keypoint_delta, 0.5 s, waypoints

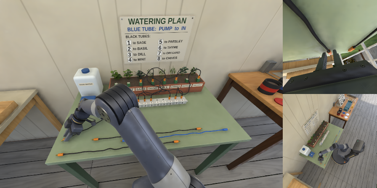R -413 589 310, -60 71 -38, 54 0 -84, 22. Base. Head -6 41. Camera 609, 0 66 75, 100 0 0

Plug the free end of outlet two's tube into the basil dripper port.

R500503500512500482488500519 B500500500
